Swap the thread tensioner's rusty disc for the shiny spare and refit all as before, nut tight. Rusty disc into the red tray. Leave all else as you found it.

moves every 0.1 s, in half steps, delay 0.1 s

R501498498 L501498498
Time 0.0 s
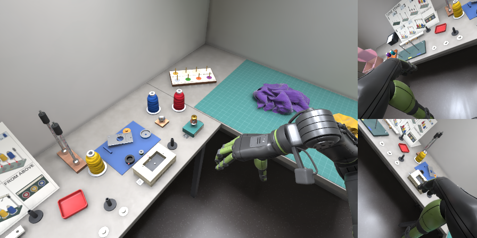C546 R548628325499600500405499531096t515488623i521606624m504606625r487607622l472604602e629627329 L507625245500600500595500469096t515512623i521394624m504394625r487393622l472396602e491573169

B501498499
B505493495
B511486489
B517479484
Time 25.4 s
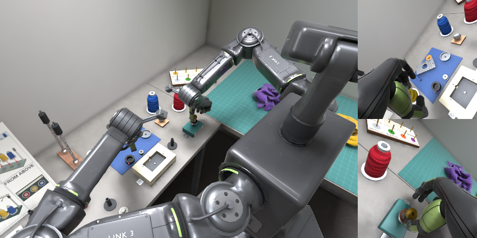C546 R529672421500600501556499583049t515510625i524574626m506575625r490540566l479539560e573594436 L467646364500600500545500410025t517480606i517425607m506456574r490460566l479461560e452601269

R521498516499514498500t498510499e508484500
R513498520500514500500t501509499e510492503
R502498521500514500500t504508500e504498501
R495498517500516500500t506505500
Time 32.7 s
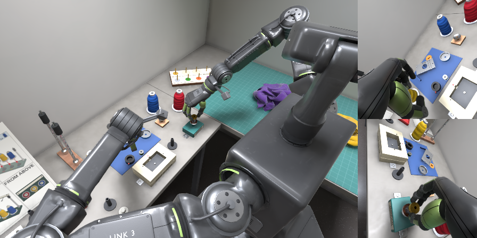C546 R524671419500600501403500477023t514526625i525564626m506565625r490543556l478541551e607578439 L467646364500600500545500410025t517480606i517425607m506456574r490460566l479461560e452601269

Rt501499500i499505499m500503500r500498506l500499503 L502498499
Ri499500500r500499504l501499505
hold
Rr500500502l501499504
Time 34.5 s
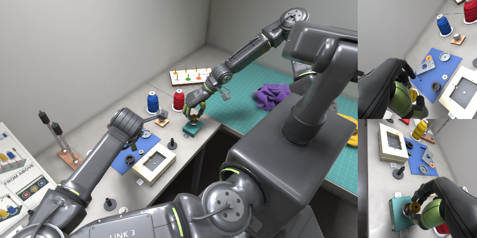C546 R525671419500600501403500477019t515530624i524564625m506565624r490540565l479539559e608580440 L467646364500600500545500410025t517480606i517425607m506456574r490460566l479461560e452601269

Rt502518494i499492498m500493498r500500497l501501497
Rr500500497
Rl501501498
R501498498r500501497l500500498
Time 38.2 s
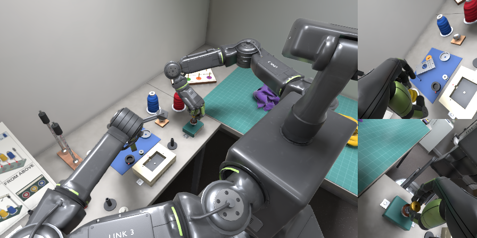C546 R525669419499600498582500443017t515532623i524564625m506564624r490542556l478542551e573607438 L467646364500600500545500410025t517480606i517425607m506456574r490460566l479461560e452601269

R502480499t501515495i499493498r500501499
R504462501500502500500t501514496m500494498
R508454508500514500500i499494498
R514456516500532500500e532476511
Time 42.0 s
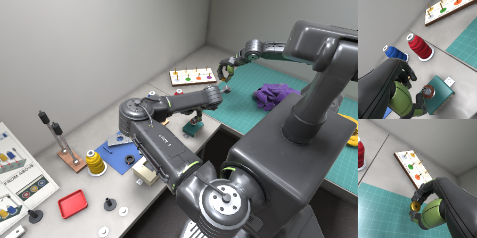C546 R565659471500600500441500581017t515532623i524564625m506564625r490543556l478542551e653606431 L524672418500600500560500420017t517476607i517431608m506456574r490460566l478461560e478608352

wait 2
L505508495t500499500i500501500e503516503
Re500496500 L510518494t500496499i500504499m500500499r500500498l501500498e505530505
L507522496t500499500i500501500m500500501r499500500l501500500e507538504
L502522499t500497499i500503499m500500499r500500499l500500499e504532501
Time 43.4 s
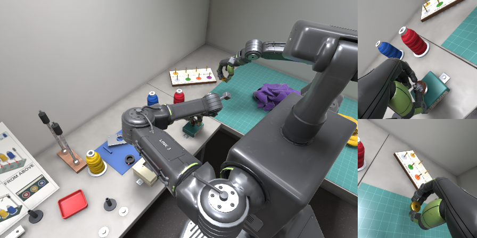C546 R565659471500600500441500581017t515532623i524564625m506564625r490543556l478542551e653606431 L526680418500600500560500420008t517470606i518438608m506457574r490460566l478461560e478617353

Lt500497500i500505500
Li500505500
Lt500502500i500501500
Lt500499498i500502498m500500499r500500499l501500499
Lt501496497i501504497m500500497r500500497l501500497
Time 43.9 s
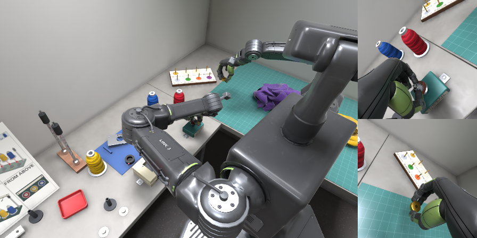C546 R565659471500600500441500581017t515532623i524564625m506564625r490543556l478542551e653606431 L526680418500600500560500420006t517469607i518441608m506457574r490460566l478461560e478617352

hold
Lt500495498i501506498m500500497r500500497l501500497
Lm500500497r500500497l501500497
Lm500500497r500500497
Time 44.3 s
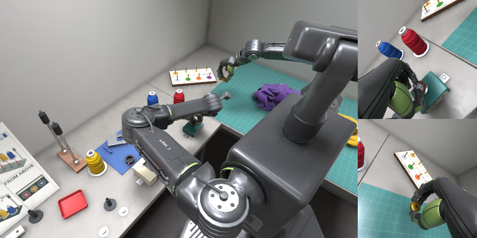C546 R565659471500600500441500581017t515532623i524564625m506564625r490543556l478542551e653606431 L526680418500600500560500420005t518468606i518440608m506457571r490460563l479461557e478617352

Li501506497m500500497r500500497l500500498
Rt501512496m499494497 Lm500500497r500500497l500500498
L501498496
L501494496m500500497r500499498l500499498
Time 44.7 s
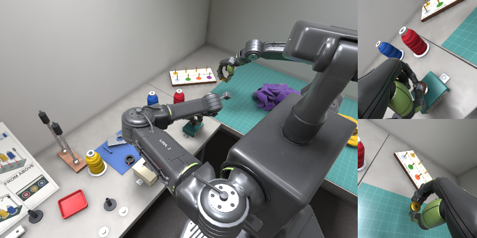C546 R565659471500600500441500581017t515532623i524564625m506564624r490543556l478542551e653606431 L526680418500600500560500420005t518468607i518441608m506457567r490460559l479460554e478617352

L501484498
L501474498
L501468498m500499498r499499499l500499499
L499466498
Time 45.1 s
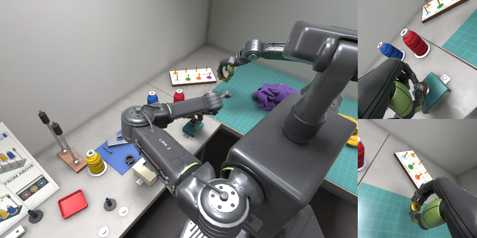C546 R565659471500600499441500581017t515532623i524564625m506564624r490543556l478542551e653606431 L526676418500600500560500420005t518468607i518441608m506457564r490459558l479459552e478614353

L499460498
L495456496500498500500m500499499r500499499l500499499
L480462490500488500500
L462472486500476500500
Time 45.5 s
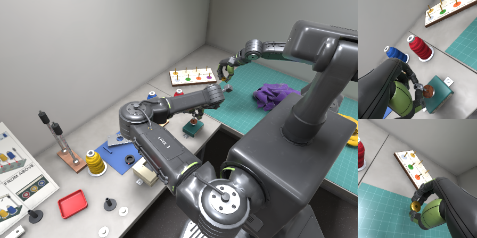C546 R565659471500600500441500581017t515532623i524564625m506564624r490543556l478542551e653606431 L525668418500600500561500421005t518468607i518441608m506455562r490458556l478458551e477609352

L443484480500468500500
L430492475500466500500
L426496474500464500500
L430500475500464500500
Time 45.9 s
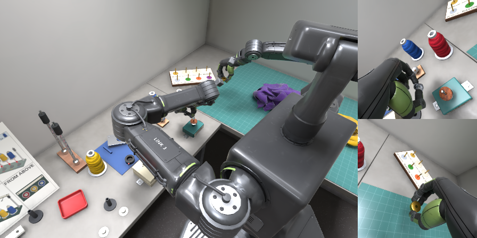C546 R565659471500600499441500581017t515532623i524564625m506564624r490543556l478542551e653606431 L512666414500600500578500437005t518468607i518441608m506455562r490458556l478458551e471608347

L438506477500464500500e483512485
L446514479499464502500e487518486
L455528483499472502500
L464546486500484500500
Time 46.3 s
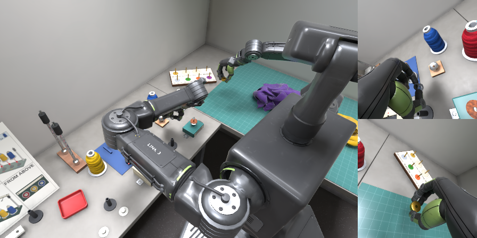C546 R565659471500600500441500581017t515532623i524564625m506564624r490543556l478542551e653606431 L500668409500600500591500459005t518468607i518441608m506455562r490458556l478458551e468612343

L478572490500492500500
L491588494
L499588496
L501574496
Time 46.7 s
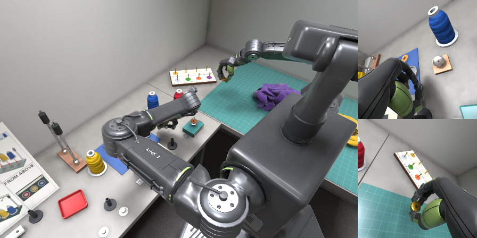C546 R565659471500600500441500581017t515532623i524564625m506564624r490543556l478542551e653606431 L495684408500600500594500465005t518468607i518441608m506455562r490458556l478458551e468621342

L501548496
L501528496t499497498i501505497r500499500
Rt500512497i499494499m501495499 L499510498t500499499i500502499
Lt500501500i500499500r500501500
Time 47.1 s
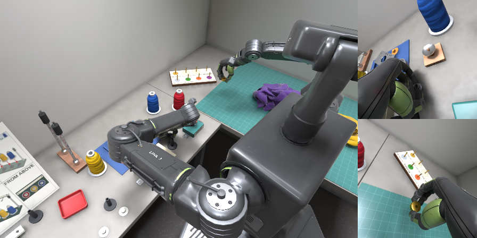C546 R565659471500600500441500581017t515532623i524564625m506564624r490543556l478542551e653606431 L495694408499600500593501464006t518468607i518440608m506455562r490458556l478458551e470625343

Lt500504500i499497500r500501500
L501500498t500506500i499495500
Lt499509500i499490500m500501505r500500503l500502503
Lt499505500i499493500m500502507r500501503l500501503
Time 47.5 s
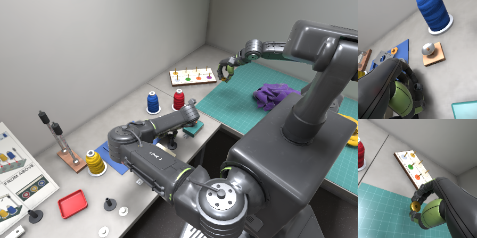C546 R565659471500600500441500581017t515532624i524564625m507565625r490543556l478542551e653606431 L495694408500600500593500464012t518473607i518436608m506455562r490458556l478458551e470625343

Lt499502500m500501508r500501507l501502506
Lt500499500m500500506l500501504
Lm500500505l500500503
Lr500500502l500500502
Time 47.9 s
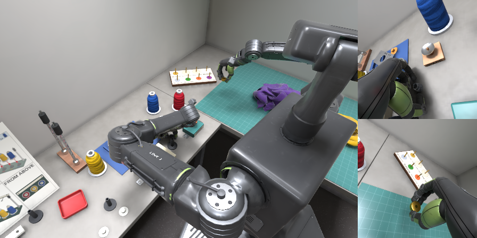C546 R565659471500600500441500581017t515532624i524564625m507565625r490543556l478542551e653606431 L495694408500600500593500464018t517476607i517431608m506456572r490460563l478460557e470625343

Lr500500502
Rt502512496m499494497 Lr500500502
L499494498t499505500i499495500l501500501
L499480498
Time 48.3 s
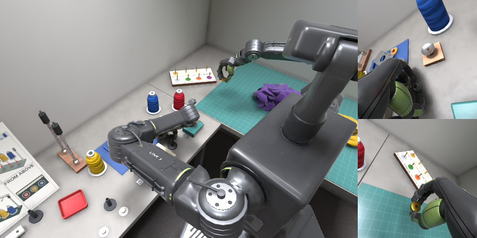C546 R565659471500600500441500581017t515532624i524564625m506565625r490543556l478542551e653606431 L495694408500600500593500464018t517476607i517430608m506457574r490460565l478460558e470625343

L501462498i500496499
L501438498l500501501
L501420498
L508414502e497460503
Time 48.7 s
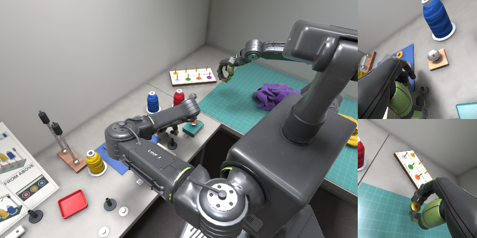C546 R565659471500600499441500581017t515532624i524564625m506564624r490543556l478542551e653606431 L495682408500600500593501464025t516481607i517426607m506457574r490460566l479461560e468618342

L517418505500502500500e502466507
L531438508500514500500
L541462511500526500500
L552480514500534500500
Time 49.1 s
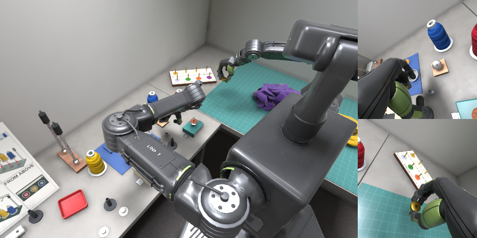C546 R565659471500600500441500581017t515532624i524564625m506564624r490543556l478542551e653605431 L500670410500600500591501458025t516481607i517426607m506457574r490460566l479461560e469613344

L562490517500536500500
L567496520500536500500
L569498521500534500500
L569502521500534500500
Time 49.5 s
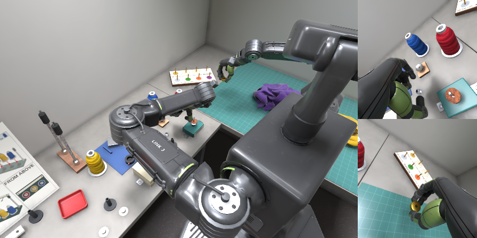C546 R565659471500600499441500581017t515532624i524564625m506564624r490543556l478542551e653605431 L516668415499600500575500434025t516481607i517426607m506457574r490460566l479461560e474610349

L566508518501534498500
L546516513501526498500
L526520505502516499500
L510512501
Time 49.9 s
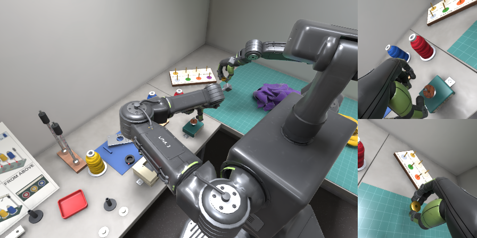C546 R565659471500600499441500581017t515532624i524564625m506564624r490543556l478542551e653605431 L526672418499600500561500421025t516481607i517426607m506457574r490460566l479461560e478612353

hold
Ri498493498m500495499 L501498498500500500500
hold
L499500496
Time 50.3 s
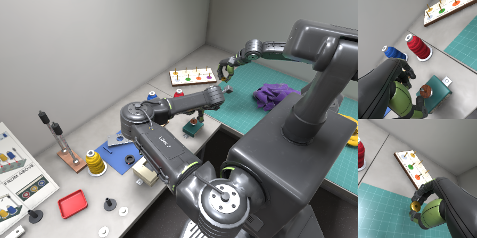C546 R565659471500600500441500581017t515532624i523564625m506565625r490543556l478542551e653605431 L526672418500600500560500420025t516481607i517426607m506457574r490460566l479461560e478612353

L497510495
L495522495
L497528495
L499528496
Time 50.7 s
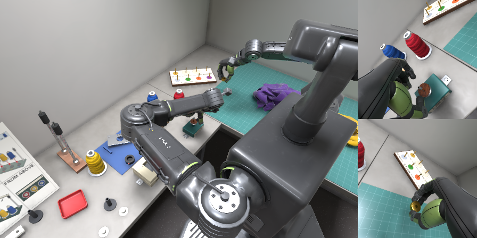C546 R565659471500600500441500581017t515532624i523564625m506565625r490543556l478542551e653605431 L526676418500600500560500420025t516481607i517426607m506457574r490460566l479461560e478613353

L501528496
L501524498
L501512498
Rt500512496 L499502498
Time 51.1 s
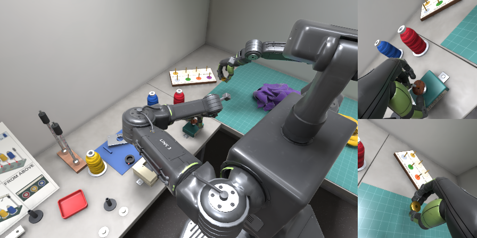C546 R565659471500600500441500581017t515532624i523564625m506565625r490543556l478542551e653605431 L526682418500600500560500420025t516481607i517426607m506457574r490460566l479461560e479617353

hold
Lt501496500i500505501
hold
Li500505500
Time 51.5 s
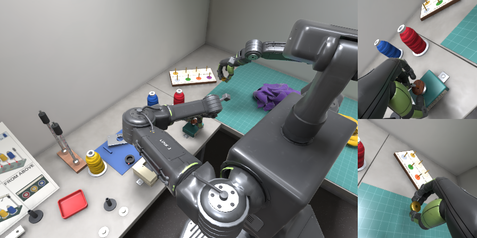C546 R565659471500600500441500581017t514532624i523564625m506565625r490543556l478542551e653605431 L526682418500600500560500420020t517478607i517429608m506457574r490460566l479461560e479617353

Lt500498500i501505500
Lt500497500i501505500
Li501505500
Lt500501499i500501499
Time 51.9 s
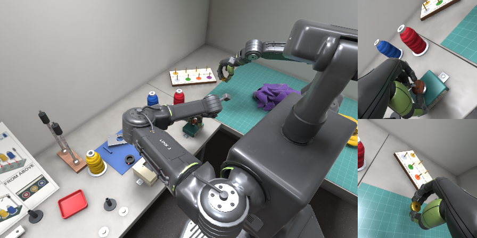C546 R565659471500600500441500581017t514532624i523564625m506565625r490543556l478542551e653605431 L526682418500600500560500420016t517476607i518433608m506457574r490460566l479461560e479617353

Lt500499499i500503498m500500499r500500499l500500499
Lt500496498i500505497m500500497r500500497l501500497
Li501505498
Lt501495499i501505499m500500497r500500497l501499497
Lt500498499m500500497r500500497l501500497
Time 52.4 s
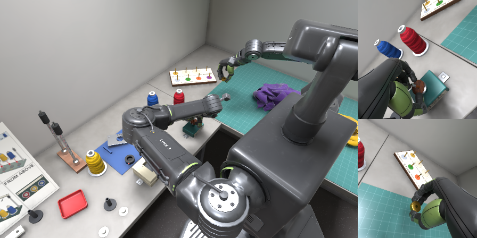C546 R565659471500600500441500581017t514532624i523564625m506565625r490543556l478542551e653605431 L526681418500600500560500420014t517474606i518434607m506457571r490460563l479461557e478617353

Li500504499m500500497
Lt500498499m500500497r500499498l500499498
hold
hold
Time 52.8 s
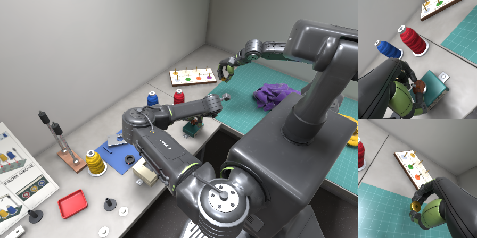C546 R565659471500600500441500581017t514532624i523564625m506565625r490543556l478542551e653605431 L526681418500600500560500420014t517474606i517434607m506457567r490459560l479460554e478617353

L501500498
L501496498
L501486498
L501474498
L501466498t500498499i501505498m500499499r499499499e498490499
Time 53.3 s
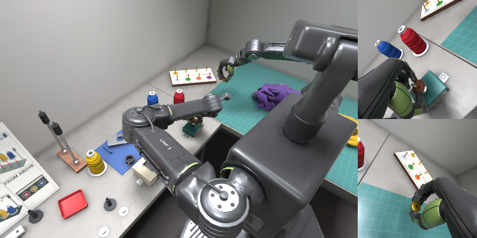C546 R565659471500600499441500581017t514532624i523564625m506565625r490543556l478542551e653605431 L526680418500600500560500420014t517474606i517434608m506457567r490459560l479460554e479616353

L501464496t500497499i501506498m500499498r499499498l500499499
L499456498
L497444495t500497498m500499498r500499498l500499498
L482432483500496500500
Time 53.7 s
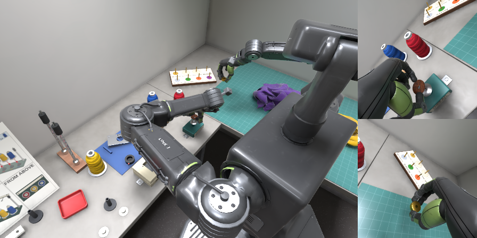C546 R565659471500600500441500581017t514532624i523564625m506565625r490543556l478542551e653605431 L526671418500600500560500420014t517474607i517434608m506456565r490458558l478459553e477611352

L461430467500492500500
L438452448500488500500m500500499r500499498l500500499
L422478435500484500500
L416494429500482500500
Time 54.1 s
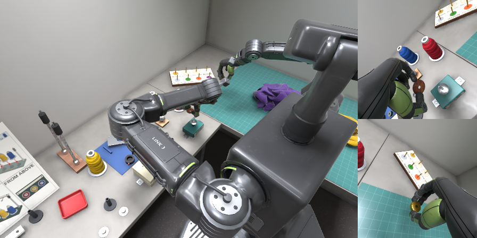C546 R565659471500600499441500581017t514532624i523564625m506565625r490543556l478542551e653605431 L516660410500600500565500424015t518474607i517434608m506455564r490457556l478458551e468605342

L414498427500482500500
L416500427500482500500
L416498429498482501500
L418498430498482501500
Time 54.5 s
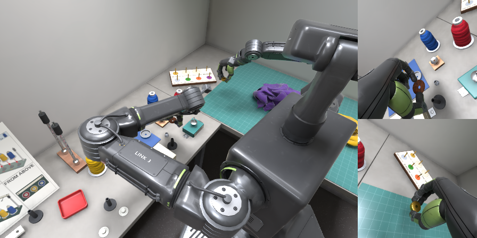C546 R565659471500600500441500581017t514532624i523564625m506565625r490543556l478542551e653605431 L498660395500600501575501434015t518474607i517434608m506455563r490457556l478458551e456604325

L416498427500482500500
L416498427500482500500
L416498429500482500500
L416500429499482502500
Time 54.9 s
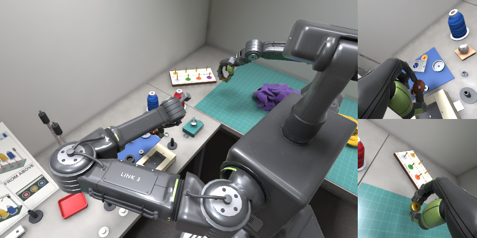C546 R565659471500600499441500581017t514532624i523564625m506565625r490543556l478542551e653605431 L480660380500600501583500444015t518474607i517434608m506455563r490457556l478458551e449604303

L418500430498482501500
L416498429498482499500
L416498429500482500500
L416498427499480502500
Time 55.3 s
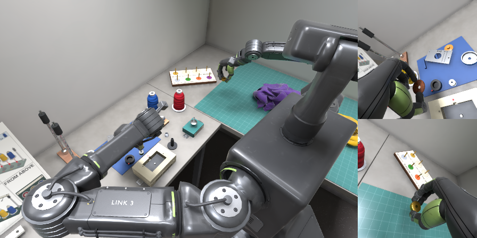C546 R565659471500600499441500581017t514532624i523564625m506565625r490543556l478542551e653605431 L461660365500600500590500456015t518474607i517434608m506455563r490457556l478458551e449606282

L416498427499480502500
L418498430500482500500
L418498430500482500500
L416500429500482500500
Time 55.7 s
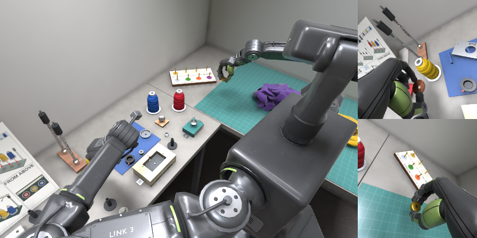C546 R565659471500600500441500581017t514532624i523564625m506565625r490543556l478542551e653605431 L445660352500600500595500467015t518474607i517434608m506455563r490457556l478458551e452607268

L416500429499482502500
L418502430499482502500
L421510433500482500500
L435538443500486500500
